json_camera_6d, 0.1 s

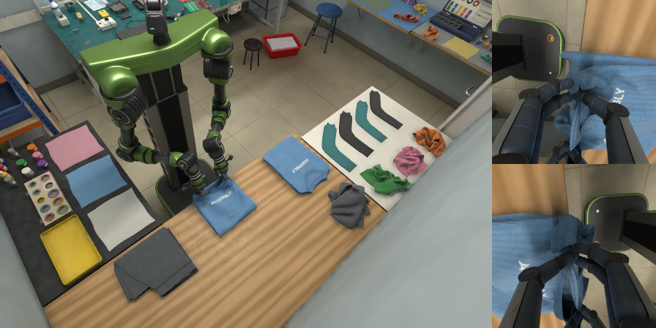R -252 151 1453, -7 53 84, -66 -66 36, 0, tips 0 -6 142, 12 8 144, -12 7 144. L -138 69 1514, -6 54 84, 66 66 -37, 0, tips 0 6 142, 12 -9 145, -12 -7 144. Base. Camera 2160, 7 -54 -84
{"right": {"position": [-0.252, 0.151, 1.453], "rotation": [-0.751, 0.527, -0.398, -0.657, -0.660, 0.364], "gripper": 0.000, "thumb": [0.000, -0.006, 0.142], "index": [0.012, 0.008, 0.144], "middle": [-0.012, 0.007, 0.144]}, "left": {"position": [-0.138, 0.069, 1.514], "rotation": [0.751, -0.529, 0.395, 0.657, 0.655, -0.373], "gripper": 0.000, "thumb": [0.000, 0.006, 0.142], "index": [0.012, -0.009, 0.145], "middle": [-0.012, -0.007, 0.144]}, "base": [0.000, 0.000, 0.000]}

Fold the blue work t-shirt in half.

{"right": {"position": [-0.258, 0.146, 1.459], "rotation": [-0.751, 0.528, -0.398, -0.657, -0.660, 0.364], "gripper": 0.000, "thumb": [0.000, 0.009, 0.134], "index": [0.012, -0.004, 0.139], "middle": [-0.012, -0.006, 0.138]}, "left": {"position": [-0.145, 0.064, 1.520], "rotation": [0.751, -0.529, 0.395, 0.657, 0.656, -0.372], "gripper": 0.000, "thumb": [0.000, -0.009, 0.134], "index": [0.012, 0.006, 0.138], "middle": [-0.012, 0.005, 0.138]}, "base": [0.000, 0.000, 0.000]}
